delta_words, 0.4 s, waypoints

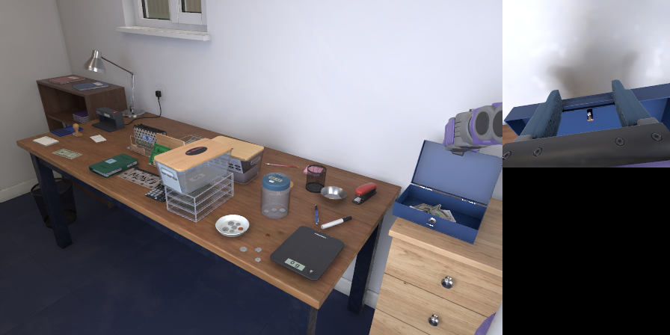R 737 443 1090, 58 40 71, 78 0 -63, 70. Base. Camera 746, 1 45 90, 100 -1 0

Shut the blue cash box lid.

R left 21 up 6 near 25 tipaway 0 close 6 B500500500
